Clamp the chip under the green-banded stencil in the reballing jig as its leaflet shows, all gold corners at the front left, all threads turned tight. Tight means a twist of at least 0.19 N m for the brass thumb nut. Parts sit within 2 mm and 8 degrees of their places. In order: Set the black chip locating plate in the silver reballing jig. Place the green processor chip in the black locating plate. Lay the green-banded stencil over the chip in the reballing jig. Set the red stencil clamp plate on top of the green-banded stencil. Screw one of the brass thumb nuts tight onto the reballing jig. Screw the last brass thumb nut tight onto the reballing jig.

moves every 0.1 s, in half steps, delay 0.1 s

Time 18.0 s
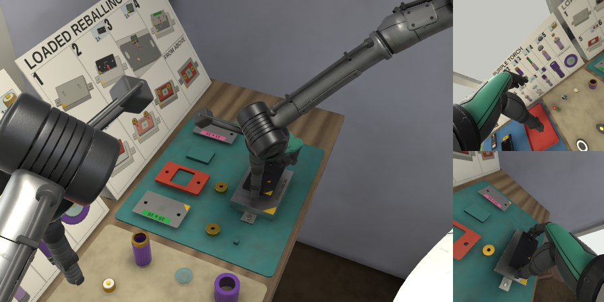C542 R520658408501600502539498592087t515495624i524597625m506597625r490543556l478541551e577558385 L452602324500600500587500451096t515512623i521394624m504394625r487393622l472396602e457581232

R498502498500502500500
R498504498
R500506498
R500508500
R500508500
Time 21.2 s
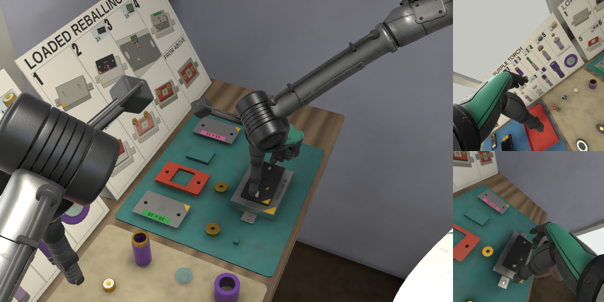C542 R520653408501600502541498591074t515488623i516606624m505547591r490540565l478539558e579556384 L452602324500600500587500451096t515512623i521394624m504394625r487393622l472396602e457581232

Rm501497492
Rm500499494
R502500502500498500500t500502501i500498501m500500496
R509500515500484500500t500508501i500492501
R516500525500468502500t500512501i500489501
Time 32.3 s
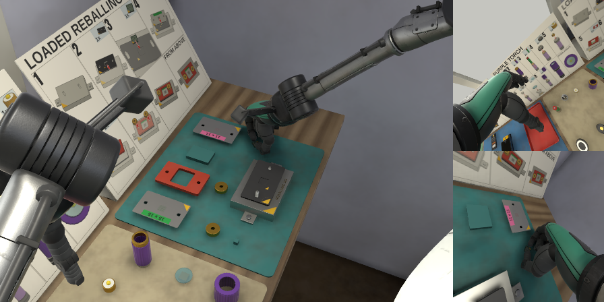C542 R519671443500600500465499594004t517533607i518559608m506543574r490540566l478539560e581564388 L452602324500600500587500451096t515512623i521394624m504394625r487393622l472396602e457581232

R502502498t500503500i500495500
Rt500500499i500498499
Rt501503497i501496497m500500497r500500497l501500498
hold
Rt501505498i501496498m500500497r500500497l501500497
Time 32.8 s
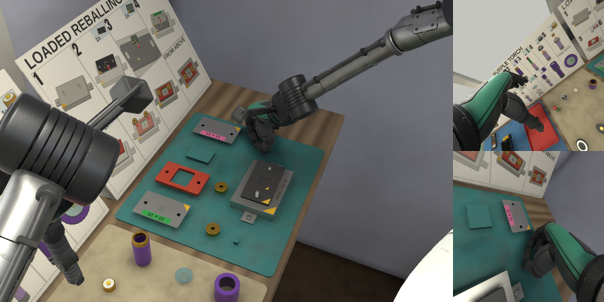C542 R519671443500600500465500594004t518533606i518559607m506544572r490540564l479539558e581564388 L452602324500600500587500451096t515512623i521394624m504394625r487393622l472396602e457581232

R500502498t500504498m500500497r500500497l501500497
Rm500500497r500500497
Rm500500497r500500497l500500498
Rm500500497r500500497l500500498
hold
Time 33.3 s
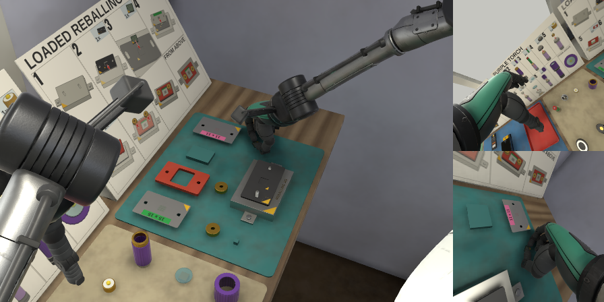C542 R519671443500600500465500594003t518533606i519559607m506544567r490540560l479539554e581564388 L452602324500600500587500451096t515512623i521394624m504394625r487393622l472396602e457581232

Rm500500497r500501498l500501498
R500498500
R500492500
R500486498m500501499r500501499l500501499
R500482498
R500478498500498500500
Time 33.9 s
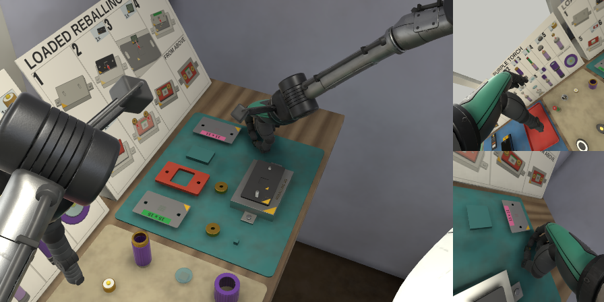C542 R519670442500600500465500594004t518533606i519559608m506544564r490541558l478541552e582563387 L451602324500600500587500451096t515512623i521394624m504394625r487393622l472396602e457581232

R500470498500486500500
R500462496500472500500
R498468496500466502500
R500480494500466500500e493474485
R500490494500468500500
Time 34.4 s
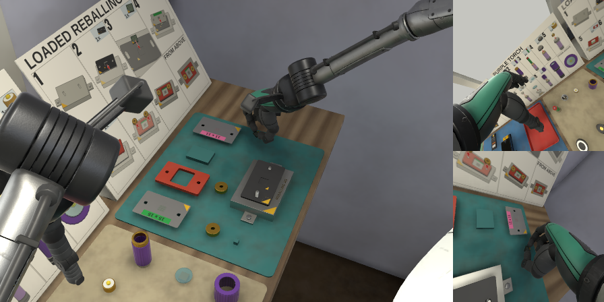C542 R519663442500600500448500585004t518533606i519559608m506545564r490541557l478541552e584557384 L452602324500600500587500451096t515512623i521394624m504394625r487393622l472396602e457581232

R500492494500468500500e479478487
R500492496500468500500e524506502
R500490496502464500500e595552520
R501492488500456500500e634594527
R499490486500450502500e619610520
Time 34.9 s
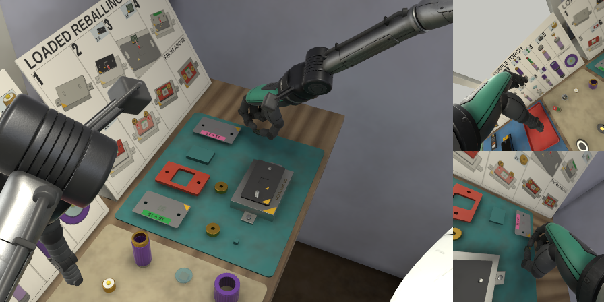C542 R520660440500600500425500566004t518533606i519559608m506545564r490541557l478541552e597564386 L451602324500600500587500451096t515512623i521394624m504394625r487393622l472396602e457581232

R497494482500440500500e589618512
R494494478502428500500e566624506
R494496476500430500500e540610505
R501496484500450502500e520590501
R505500492500466500500e510592495
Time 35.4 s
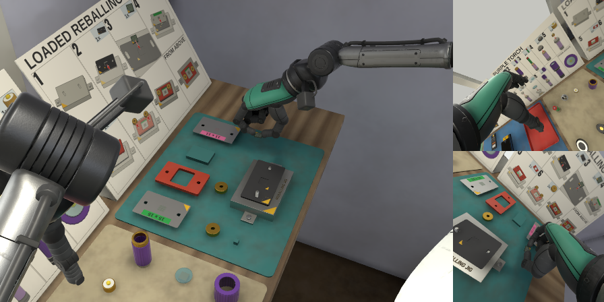C542 R519659435500600500402500518004t518533606i519559608m506545564r490541557l478541552e611591389 L451602324500600500587500451096t515512623i521394624m504394625r487393622l472396602e457581232

R499498492502472500500
R497502490500474500500
R499496492500474500500
R501500488500470498500
R499500482502450498500
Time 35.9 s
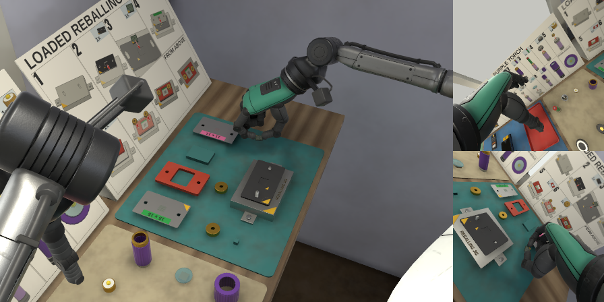C542 R519659433500600500400500493004t518533606i519559608m506545564r490541557l478541552e610608388 L451602324500600500587500451096t515512623i521394624m504394625r487393622l472396602e457582233

R497500478502430500500
R498500476500418500500
R498498474500416500500e423530509
R498498472500416498500e425510511
R500498472502418498500e427502511
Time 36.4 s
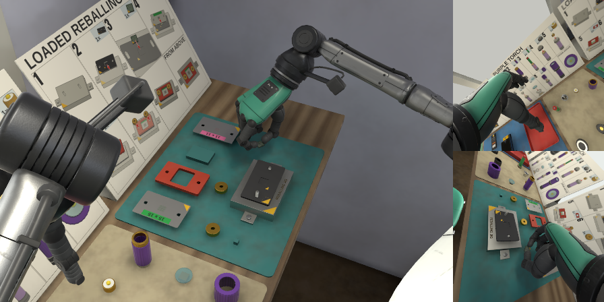C542 R519659427499600500424499435004t518533606i519559608m506545564r490541557l478541552e594617390 L451602325500600500587500451096t515512623i521394624m504394625r487393622l472396602e457581232

R500502472500418498500e427506507
R500498476500418498500e431498505
R500500474500416498500e441482508
R500498474502418498500e455466509
R502498476502422498500e467454512
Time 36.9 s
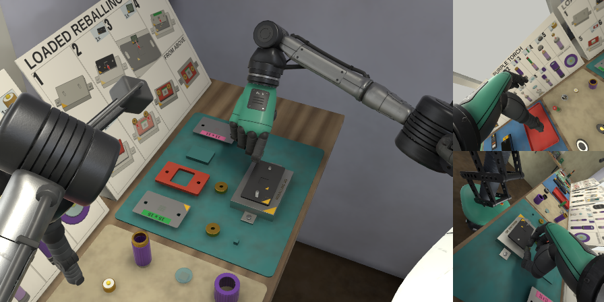C542 R519659420499600500487500401004t518533606i519559608m506545564r490541557l478541552e578615391 L451602324500600500587500451096t515512623i521394624m504394625r487393622l472396602e457581232

R502498476500426498500e475444510
R504502476500424498500e477442510
R502500476500422498500e480442507
R502502474500418498500e482450503
R502502472500418498500e486460501
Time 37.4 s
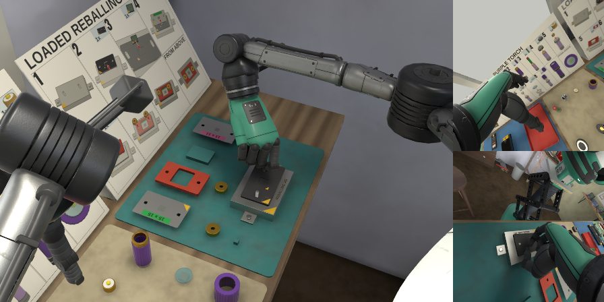C542 R519659414500600501553501415004t518533606i519559608m506545564r490541557l478541552e573601393 L452602324500600500587500451096t515512623i521394624m504394625r487393622l472396602e457581232

R502508470500420498500e494472500
R502514468500424500500e496486502
R500524474498446500500
R499530482
R501524490500496498500
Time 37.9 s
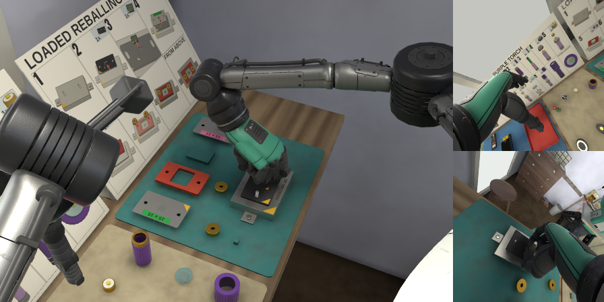C542 R519662407500600500592500460004t518533606i519559608m506545564r490541557l478541552e572598393 L452602324500600500587500451096t515512623i521394624m504394625r487393622l472396602e457581232

hold
hold
hold
hold
R500500500
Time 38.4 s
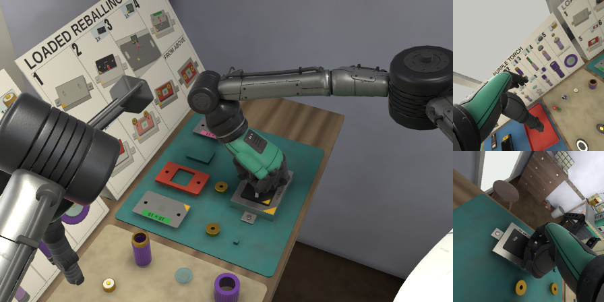C542 R520665407500600500592500460004t518533606i519559608m506545564r490541557l478541552e572598393 L452602324500600500587500451096t515512623i521394624m504394625r487393622l472396602e457581232

R502500502
R506500502500502500500
R508500505
R508500505500504502500
R506502502
R504504500
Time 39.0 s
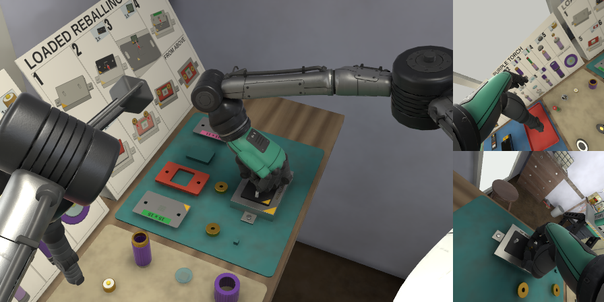C542 R521665407499600500591501458004t518533606i519559608m506545564r490541557l478541552e573598394 L452602324500600500587500451096t515512623i521394624m504394625r487393622l472396602e457581232

hold
R500502500
R500504500
R500504500
R500498500
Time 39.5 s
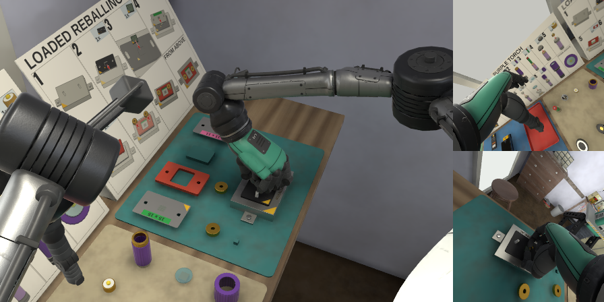C542 R521666407499600500591501458004t518533607i519559607m506545564r490541557l478541552e573599394 L452602324500600500587500451096t515512623i521394624m504394625r487393622l472396602e457581232

hold
hold
hold
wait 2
Rt500503499i500497499r500501500
R500498500t500501500i500499500r500501500
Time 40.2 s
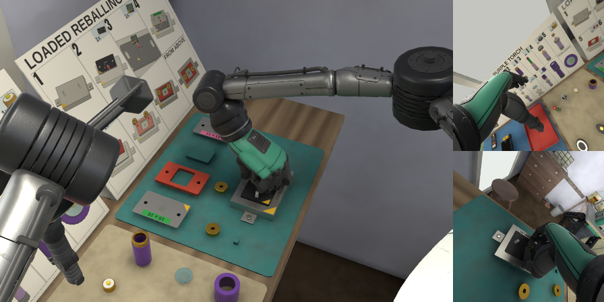C542 R521666407499600500591501458004t518533607i519559608m506545564r490542557l478541552e573599394 L452602324500600500587500451096t515512623i521394624m504394625r487393622l472396602e457581232

R500496500t500499500i500501500r500499500
R500492500t500498500i500502500r500499500
R502482500t500497501i500503500
R502470500t500497500i499505500m500499504r500500502l500499502
R500464500m500500506l500499504e500482502
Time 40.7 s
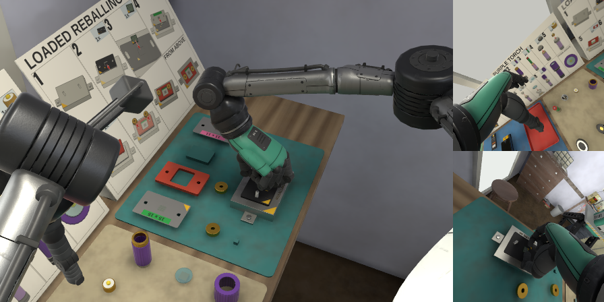C542 R521662408499600500591501458008t517530607i518562608m506544565r491541558l478541552e574598394 L452602324500600500587500451096t515512623i521394624m504394625r487393622l472396602e457581232

R500468498m500500506r500499506l500499503e498476502
R500478498m500500506e500480500
Rr500500502l500500502
Rm500500503r500500502
hold
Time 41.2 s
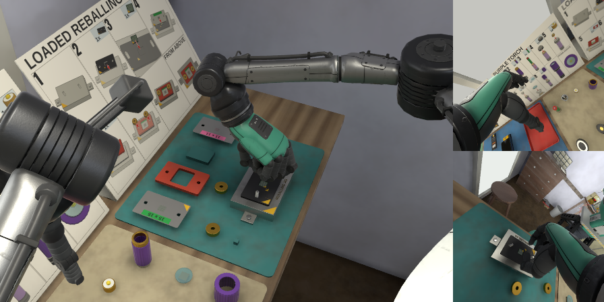C542 R521658407499600500591501458010t518529607i518565608m507544573r491540563l478540557e574594394 L452602324500600500587500451096t515512623i521394624m504394625r487393622l472396602e457581232

Rl501500501
Rt500497504i500504506m499500505l501499502
Rt500487514i500517515m499504522
Rt500474517i502530516m498526543r499500501
Rt501466512i505533509m500551544
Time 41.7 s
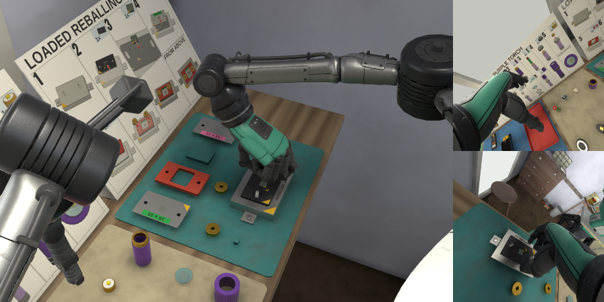C542 R521658407499600500591501458034t518516620i517582623m505548598r490540565l479539559e574594394 L452602324500600500587500451096t515512623i521394624m504394625r487393622l472396602e457581232

Rt498472503i506523501m500552527l500500501
Rm502539508r500500501
Rt497493498i502504499m501518500
Rm501508500
hold
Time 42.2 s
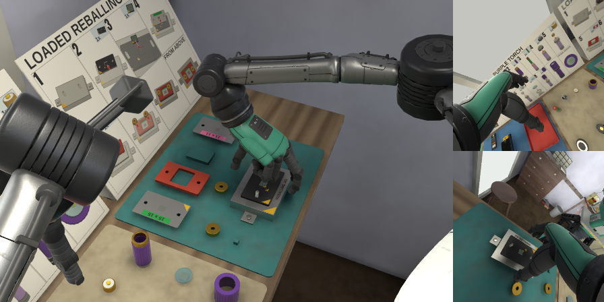C542 R521658407499600500591501458096t515488623i523606624m506606625r490540566l479539560e574594394 L452602324500600500587500451096t515512623i521394624m504394625r487393622l472396602e457581232

hold
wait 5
R486488497500510498500t500508502i500494502m500498500
R470478494500522498500i500492502m500495500e472490496
R460482491500544500500i500493501e468492496
R460492491500566502500m500495500e480500497
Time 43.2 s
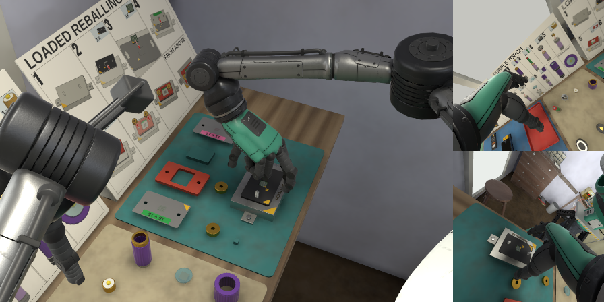C542 R516655406500600500583500444091t515495624i523599626m506602625r490540566l479539560e570593393 L452602324500600500587500451096t515512623i521394624m504394625r487393622l472396602e457581232

R462498491498578502500t500503501i500501500m500499500e486510499
R464498492498580502500t500507501i500499500m500497500r500501498l500500498e498508500
R464500492498580502500t501500500i500499500m500499500r500501500l501500500e510506501
R464500492500580502500t500503500i500497500m500497500r500500499l500500499e520504503
R464500492500580502500t500496499i500501500m500499500r500500501l500500501e530504504
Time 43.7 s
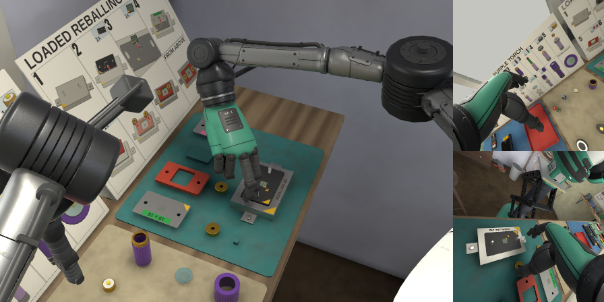C542 R507655404500600500528500404085t515498625i523597626m506599625r490541566l479539559e569595393 L452602324500600500587500451096t515512623i521394624m504394625r487393622l472396602e457581232

R465498490498582504500e540504507
R465498490498582504500e548502505
R465500490500580502500e550500503
R464498492500580502500e552498502
R464498492500580504500e556498500
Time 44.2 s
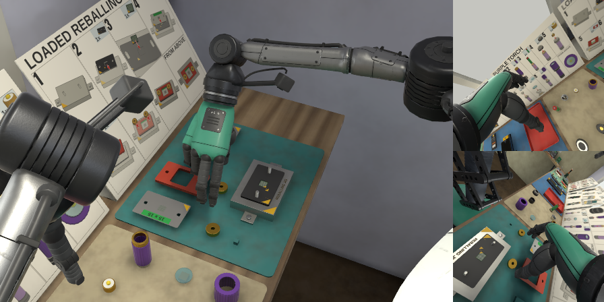C542 R497655401499600500459500409088t515496624i523598626m506598625r490541566l478539560e579595394 L452602324500600500587500451096t515512623i521394624m504394625r487393622l472396602e457581232

R465500490500580504500e550496499
R465500490502580504500
R465498490502580504500
R465498490502580504500
R463498489502580502500
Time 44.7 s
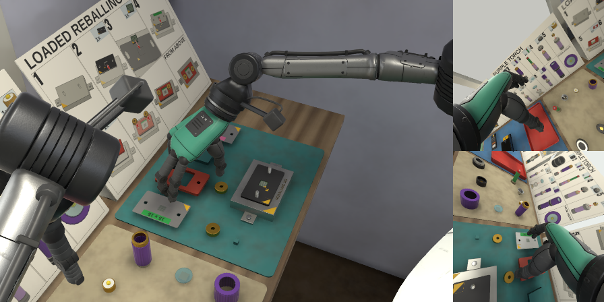C542 R488655399499600502409500458088t515496624i523598626m506598625r490541566l478539560e589594394 L452602324500600500587500451096t515512623i521394624m504394625r487393622l472396602e457581232

R463498489502580502500
R463500487502578502500
R465502488502576502500
R463512487504570502500e458490503
R463524489504560502500e446494502
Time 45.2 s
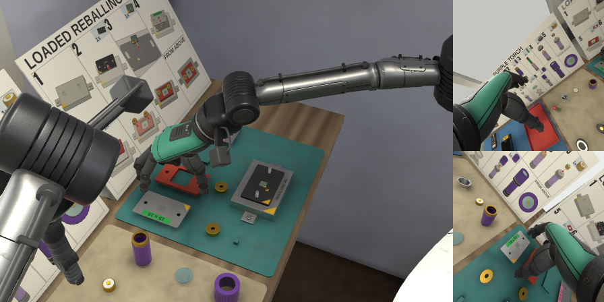C542 R479656397500600503403499524088t515496624i523598626m506598625r490541566l478539560e585591394 L452602324500600500587500451096t515512623i521394624m504394625r487393622l472396602e457581233

R470530492502538502500e456500501
R484532497
R496524498
R500508498502500500500
R500500498
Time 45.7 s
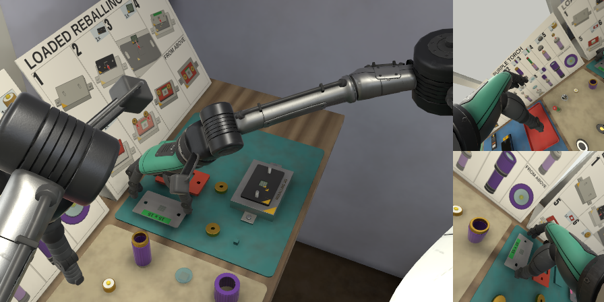C542 R475662396500600504409498540088t515496624i523598626m506598625r490541566l478539560e579592394 L452602324500600500587500451096t515512623i521394624m504394625r487393622l472396602e457581233

hold
hold
R500506500
R500514498500498500500
R500516498
R500514498
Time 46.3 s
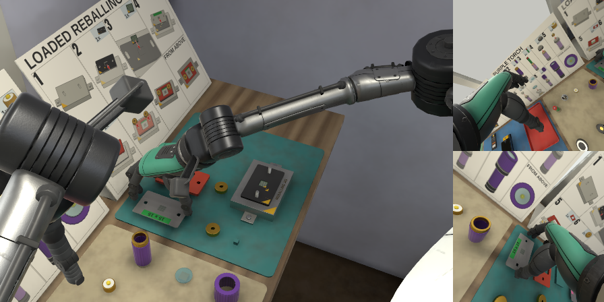C542 R474664396500600505408498540088t515496624i523598626m506598625r490541566l478539560e578593394 L452602324500600500587500451096t515512623i521394624m504394625r487393622l472396602e457582233

hold
hold
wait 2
Rt500502500i500499500m500498500
R500500500t500508500i500493500m500492500
Rt500512500i500489500m500488500
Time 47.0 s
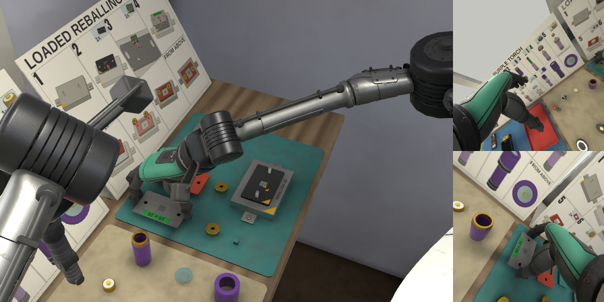C542 R474665395500600505408498540086t515497624i523597626m506597625r490541566l478539560e578593394 L452602324500600500587500451096t515512623i521394624m504394625r487393622l472396602e457581233

Rt500511500i500490500m500489500
Rt500505500i500497500m500501500
Rt500503500m500499500
Rt501512500i500496500m500495499r500500498l501500498
Rt501520500i500491500m500490499r500500497
Rt501524499i500489500m500488499l501500497
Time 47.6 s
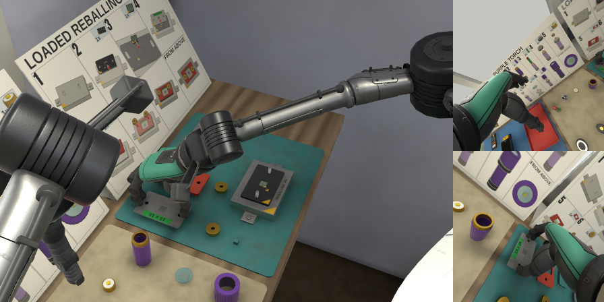C542 R474665395500600505408498540072t515504624i524589626m506592625r490541564l479539558e578593394 L452602324500600500587500451096t515512623i521394624m504394625r487393622l472396602e457582233

Rr500500497l501500497
Rr500500497
Rr500500497l501500498
Rr500500497l500500498
hold
Rr500501497l500500498
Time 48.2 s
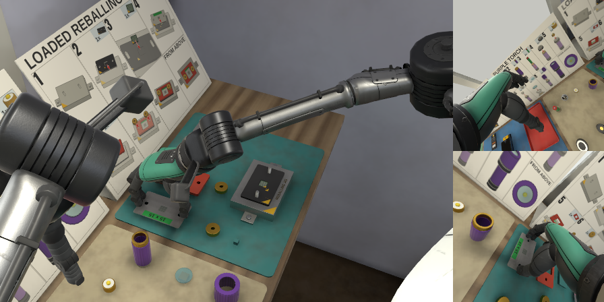C542 R474665395500600504408498540072t514504624i524589626m507592625r490540559l479539554e578593394 L452602324500600500587500451096t515512623i521394624m504394625r487393622l472396602e457581233

hold
R500496500
R502488500r499501498l500501499
R502470502502504500500
R506456502502512500500
R524452504500534500500r500502499l500501499
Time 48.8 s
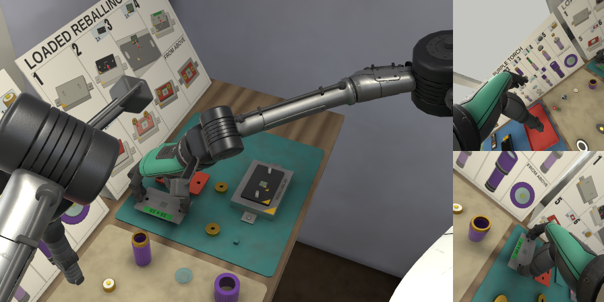C542 R475660396500600505410498543072t513504624i524589626m507592625r490542556l478540552e579592394 L452602324500600500587500451096t515512623i521394624m504394625r487393622l472396602e457581233

R545460511500558500500
R561474516500574500500e518490499
R569488519500578500500e514492499
R573496519500578500500e508496499
R575502519500578498500e506502500
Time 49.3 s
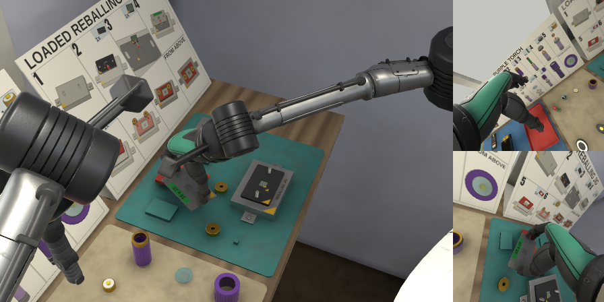C542 R490654400502600504450498587072t513504624i524589626m507592625r490543556l478541551e584590394 L452602324500600500587500451096t515512623i521394624m504394625r487393622l472396602e457581232

R575502521500580498500e498502500
R575502521500580498500e498502500
R573498521500578498500
R575500521500576498500
R573502519500566498500
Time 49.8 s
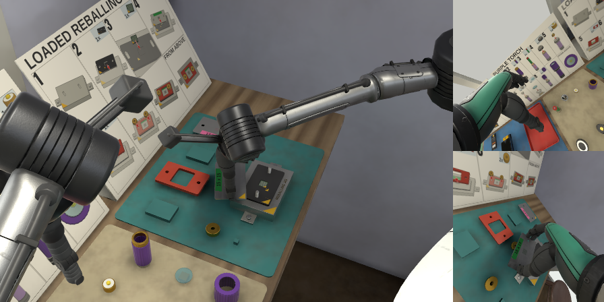C542 R509654405504600502516498599072t513504624i524589626m507592625r490543556l478541551e585591394 L452602324500600500587500451096t515512623i521394624m504394625r487393622l472396602e457581232

R567502517498552498500
R553508514498530498500
R539512511
R522510505
hold
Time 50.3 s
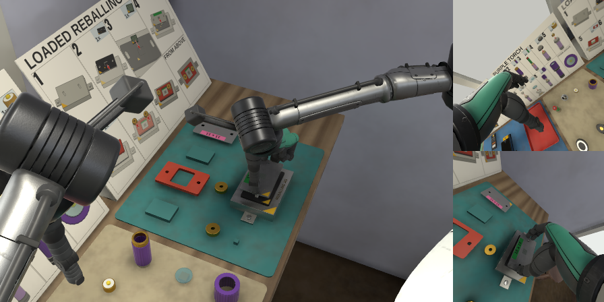C542 R521656409505600500539498592072t513504624i524589626m507592625r490543556l478541551e591593394 L452602324500600500587500451096t515512623i521394624m504394625r487393622l472396602e457581232

hold
hold
R500500500500502500500
R502502500500506500500
R502502500500506500500
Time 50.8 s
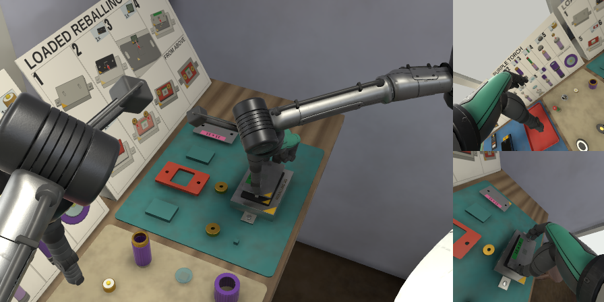C542 R521657409505600500541498591072t513504624i524589626m507592625r490543556l478541551e591593394 L452602324500600500587500451096t515512623i521394624m504394625r487393622l472396602e457581232

R500504500
R500506500
R500508500
R500508500
R500508500
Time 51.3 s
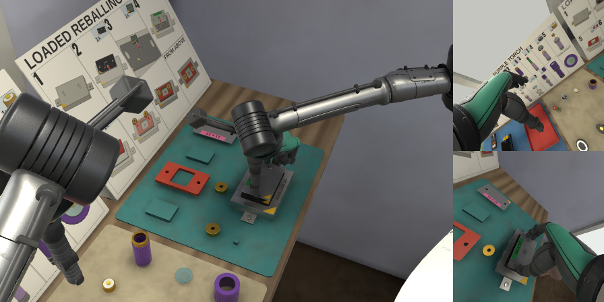C542 R521659409505600500542498591072t513504624i524589626m507592625r490543556l478541551e590593394 L452602324500600500587500451096t515512623i521394624m504394625r487393622l472396602e457581232

R500508500
R500508500
R500510500
R502510500
R502508500
